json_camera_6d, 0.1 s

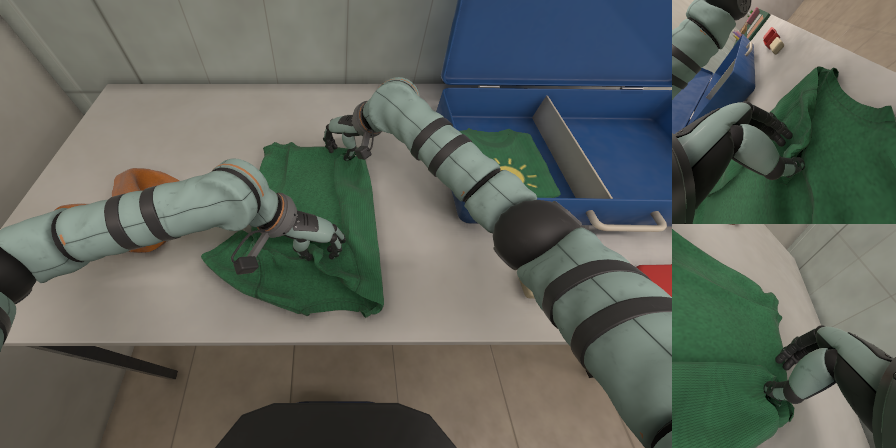R 8 -162 666, -4 46 88, -77 -58 27, 28, tips 13 19 104, 18 59 106, 3 60 105. L -28 53 523, 3 55 84, -98 16 -7, 28, tips 13 -19 104, 18 -60 106, 3 -59 105. Base. Head 0 44. Camera 496, 0 -55 -84
{"right": {"position": [0.008, -0.162, 0.666], "rotation": [-0.637, 0.671, -0.380, -0.770, -0.577, 0.271], "gripper": 0.028, "thumb": [0.013, 0.019, 0.104], "index": [0.018, 0.059, 0.106], "middle": [0.003, 0.060, 0.105]}, "left": {"position": [-0.028, 0.053, 0.523], "rotation": [0.176, 0.822, -0.542, -0.984, 0.164, -0.070], "gripper": 0.028, "thumb": [0.013, -0.019, 0.104], "index": [0.018, -0.060, 0.106], "middle": [0.003, -0.059, 0.105]}, "base": [0.000, 0.000, 0.000], "head": [-0.002, 0.769]}

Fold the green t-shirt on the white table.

{"right": {"position": [0.007, -0.173, 0.651], "rotation": [-0.637, 0.671, -0.380, -0.770, -0.578, 0.270], "gripper": 0.028, "thumb": [0.013, 0.019, 0.105], "index": [0.018, 0.059, 0.106], "middle": [0.003, 0.060, 0.105]}, "left": {"position": [-0.030, 0.043, 0.508], "rotation": [0.176, 0.822, -0.542, -0.984, 0.164, -0.071], "gripper": 0.029, "thumb": [0.013, -0.019, 0.105], "index": [0.018, -0.060, 0.106], "middle": [0.004, -0.060, 0.106]}, "base": [0.000, 0.000, 0.000], "head": [-0.002, 0.768]}
